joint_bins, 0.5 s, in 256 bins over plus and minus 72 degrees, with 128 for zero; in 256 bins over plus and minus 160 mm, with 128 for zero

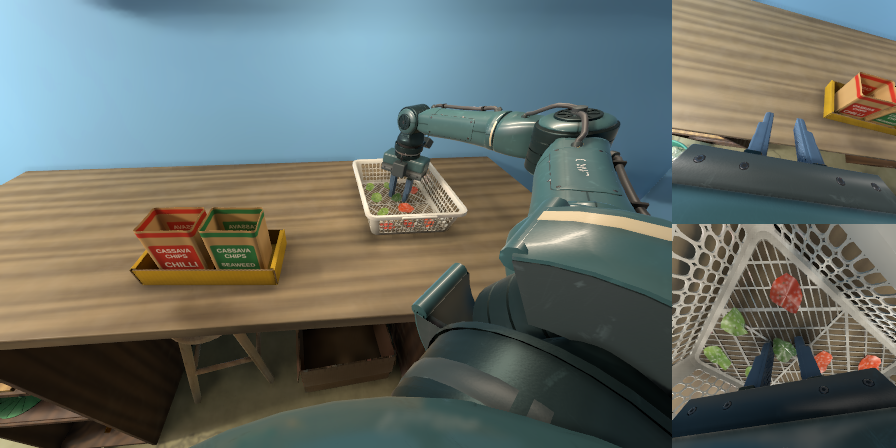R joints 110 77 -121 71 99 -80 69, 426 -590 15, 1 1 -100, -98 -22 -2, 30. L joints 112 57 -106 98 -78 44 0, 582 208 177, 56 -46 -69, -63 -77 0, 30. Torso joints 314. Base. Head -41 40. Camera 93 -56 411, 57 -51 -64, -66 -75 0

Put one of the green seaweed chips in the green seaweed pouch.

142 128 140 136 122 104 128 68 128 128 128 128 128 128 128 69 128 128 128 128 128 128
